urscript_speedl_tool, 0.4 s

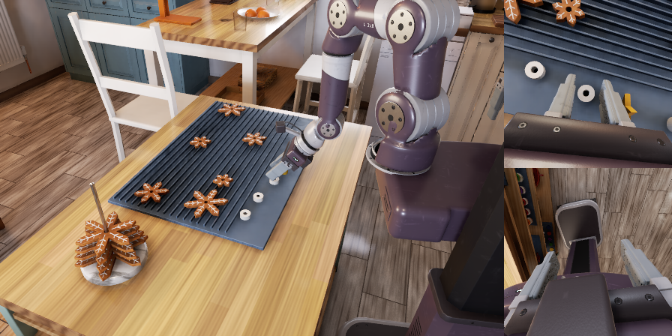R 632 419 796, 0 100 0, 99 0 -14, 94. L 68 640 867, -59 78 18, 28 0 96, 37. Base. Camera 693, 0 59 81, 100 -1 0

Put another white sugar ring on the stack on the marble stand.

speedl(in_tool([0.000, 0.002, 0.000, 0.00, 0.00, 0.00]), a=5) # right
rq_move(0) # right
speedl(in_tool([-0.023, 0.000, 0.038, -0.03, 0.00, 0.01]), a=5) # left
rq_move(154) # left
set_base([0.000, 0.000, 0.000])
